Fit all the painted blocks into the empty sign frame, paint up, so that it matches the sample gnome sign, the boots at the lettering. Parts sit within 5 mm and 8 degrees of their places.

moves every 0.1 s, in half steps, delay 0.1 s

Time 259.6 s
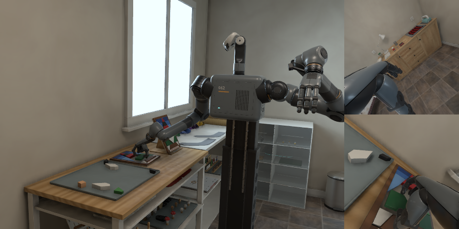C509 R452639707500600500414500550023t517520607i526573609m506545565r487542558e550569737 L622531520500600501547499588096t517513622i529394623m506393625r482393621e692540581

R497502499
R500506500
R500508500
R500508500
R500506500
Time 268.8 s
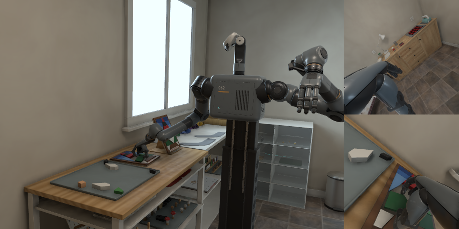C509 R452642707500600500413500550023t517520608i526573609m506545565r487542558e550570736 L622531520500600501547499588096t517513622i529394623m506393625r482393621e692540581

R499508503
R501506502
R501506504
R501506504
R502504499
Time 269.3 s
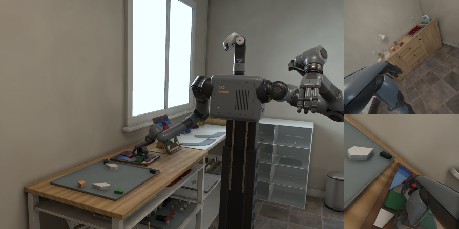C509 R452644708500600500413500550023t517520608i526573609m506545565r487542558e550571736 L622531520500600501547499588096t517513622i529394623m506393625r482393621e692540581

R504502494
R505502491
R503500492
R503500492
R503500492
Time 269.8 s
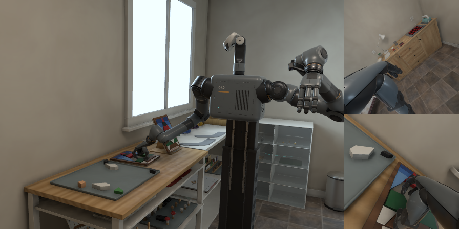C509 R453644706500600500413500550023t517520608i526573609m506545565r487542558e551571735 L622531520500600501547499588096t517513622i529394623m506393625r482393621e692540581

hold
hold
R502500499
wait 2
R501500497
R503502497
hold
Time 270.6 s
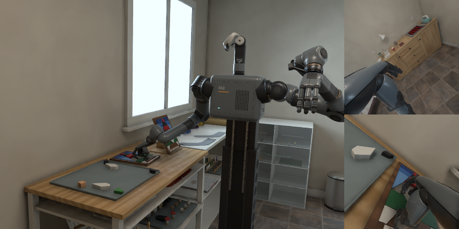C509 R453644706500600500414500550023t517520608i526574609m506545565r487542558e551572735 L622531520500600501547499588096t517513622i529394623m506393625r482393621e692540581

R502500495
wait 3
Rt500501499i500497499
Rt500499500i500499500
Ri500501500
Rt500498500i500502500
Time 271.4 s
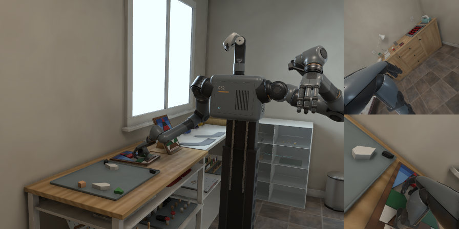C509 R453644705500600500413500550022t517521607i526574609m506545565r487542558e551572735 L622531520500600501547499588096t517513622i529394623m506393625r482393621e692540581

R502500499t500498500
hold
Rt500498500m500499503r500499503
Rm500500506r500499505
Rm500500506r500499505
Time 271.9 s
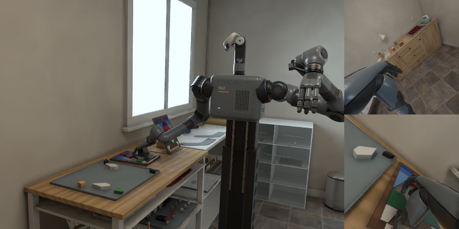C509 R453644705500600500413500550026t517518607i527576609m506544566r487541560e551572734 L622531520500600501547499588096t517513622i529394623m506393625r482393621e692540581

Rm500500505r500499504
hold
R500494500t500498501i500501500
R499484498m500500502r500500501
R499476486501500502500r500500502e495496504
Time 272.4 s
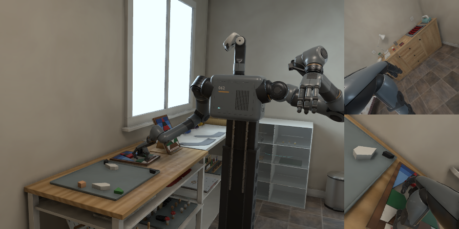C509 R453643705500600500413500550027t517517608i527577609m506544572r487540564e551571735 L622531520500600501547499588096t517513622i529394623m506393625r482393621e692540581

R495472461t501499500e486504497
R492470432m500500501e472520483
R486472406e460536469
R481474389e447546454
R481478383500498500500e439546445
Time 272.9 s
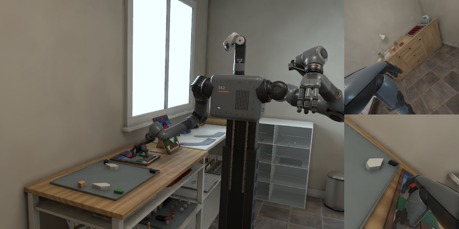C509 R451636688499600500413499550029t518515608i527577609m506544574r487540566e542578729 L622531520500600501547499588096t517513622i529394623m506393625r482393621e692540581

R480486379e435546435
R480492379e435544425
R481494378e439538417
R481494378500498500500e441530412
R482496380e445524410
